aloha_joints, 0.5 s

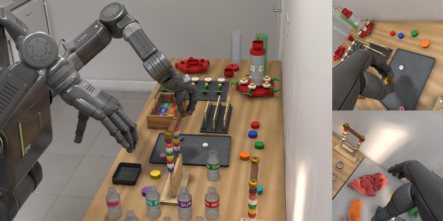R joints 134 59 -78 98 -87 103 -140, 436 -304 432, 0 0 -100, 100 0 0, 96, tips 15 -12 123, 21 106 124, 4 106 125, -13 107 122, -28 104 102. L joints 135 41 -127 108 83 -90 115, 501 277 199, -1 -1 -100, -54 -84 1, 12, tips 15 -34 124, 23 -58 125, 6 -63 125, -10 -43 56, -22 -42 51. Torso joints 234. Base. Camera 745 -1080 914, -20 87 -46, 98 20 -5
[2.364, 0.713, -2.213, 1.877, 1.443, -1.564, 2.012, 0.12, 0.015, -0.034, 0.124, 0.023, -0.058, 0.125, 0.006, -0.063, 0.125, -0.010, -0.043, 0.056, -0.022, -0.042, 0.051, 2.334, 1.021, -1.355, 1.718, -1.525, 1.800, -2.440, 1.00, 0.015, -0.012, 0.123, 0.021, 0.106, 0.124, 0.004, 0.106, 0.125, -0.013, 0.107, 0.122, -0.028, 0.104, 0.102, 0.234, 0.000, 0.000, 0.000]

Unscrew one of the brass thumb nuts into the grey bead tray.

[2.132, 1.232, -2.161, 2.011, 1.083, -0.995, 1.062, 0.00, 0.016, -0.051, 0.118, 0.022, -0.052, 0.123, 0.006, -0.053, 0.121, -0.010, -0.043, 0.056, -0.021, -0.042, 0.051, 2.336, 1.020, -1.355, 1.715, -1.526, 1.802, -2.441, 1.00, 0.015, -0.012, 0.123, 0.021, 0.106, 0.124, 0.004, 0.106, 0.125, -0.013, 0.107, 0.122, -0.028, 0.104, 0.102, 0.233, 0.000, 0.000, 0.000]
